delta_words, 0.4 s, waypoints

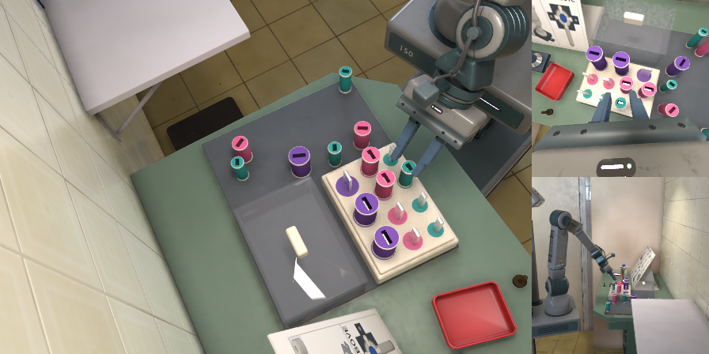R 127 728 343, -40 83 -39, -70 0 72, 31. Camera 874, -12 91 41, 99 13 0

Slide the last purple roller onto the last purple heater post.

R left 45 up 25 away 13 ccw 6
